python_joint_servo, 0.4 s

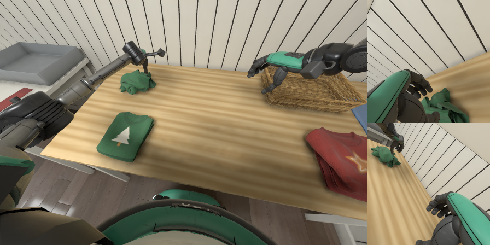R joints 73 73 -63 118 78 -45 10, 523 -189 220, 21 16 -96, 78 57 26, 61, tips 15 9 124, 21 85 125, 4 85 125, -13 86 121, -27 87 110. L joints 65 41 -58 75 17 -61 60, 713 317 125, 30 15 -94, -88 -35 -33, 41, tips 15 -19 124, 21 -74 125, 4 -77 125, -13 -76 122, -27 -78 109. Torso joints 256. Base. Head 9 49. Camera 124 12 498, 56 10 -82, 15 -99 -2
right.servo_j([1.275, 1.267, -1.104, 2.051, 1.364, -0.788, 0.175])
right.gripper.move(0.061)
right.move_thumb(0.015, 0.009, 0.124)
right.move_index(0.021, 0.085, 0.125)
right.move_middle(0.004, 0.085, 0.125)
right.move_ring(-0.013, 0.086, 0.121)
right.move_little(-0.027, 0.087, 0.110)
left.servo_j([1.136, 0.708, -1.005, 1.317, 0.298, -1.061, 1.053])
left.gripper.move(0.041)
left.move_thumb(0.015, -0.019, 0.124)
left.move_index(0.021, -0.074, 0.125)
left.move_middle(0.004, -0.077, 0.125)
left.move_ring(-0.013, -0.076, 0.122)
left.move_little(-0.027, -0.078, 0.109)
torso.move(0.256)
base.move(0.000, 0.000, 0.000)
head.move(0.151, 0.851)

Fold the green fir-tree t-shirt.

right.servo_j([1.274, 1.267, -1.104, 2.051, 1.365, -0.788, 0.174])
left.servo_j([1.188, 0.689, -0.990, 1.136, 0.574, -0.932, 0.739])
left.gripper.move(0.039)
left.move_index(0.020, -0.074, 0.125)
left.move_middle(0.004, -0.073, 0.125)
left.move_ring(-0.013, -0.075, 0.122)
left.move_little(-0.027, -0.076, 0.109)
head.move(0.153, 0.852)
